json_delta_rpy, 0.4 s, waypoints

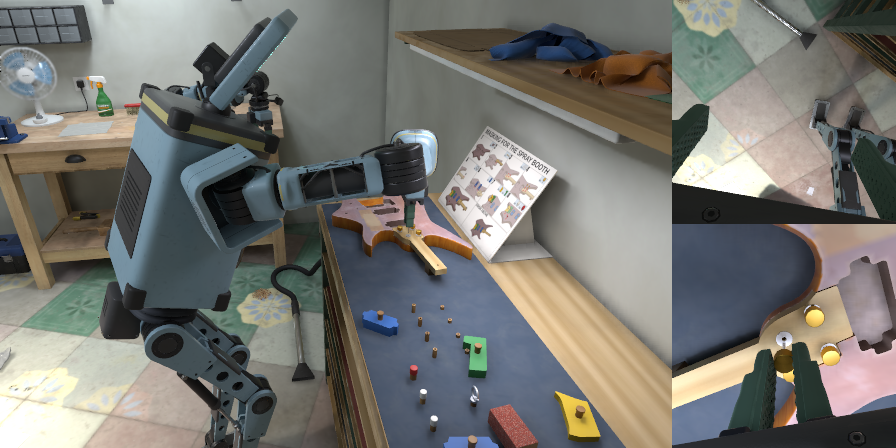R 539 -218 103, 0 0 -100, 43 90 0, 14. L 374 415 191, 1 0 -100, -2 -100 0, 110. Base. Camera -233 -1136 711, 45 77 -46, 86 -51 -2

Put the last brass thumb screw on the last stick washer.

{"right": {"position": {"x": 0.0, "y": 0.1, "z": -7.3}, "grip": 0.00}, "left": {"position": {"x": -0.1, "y": 0.0, "z": 0.0}}, "base": {"forward": 0.0, "left": 0.1, "turn_left": 0.0}}
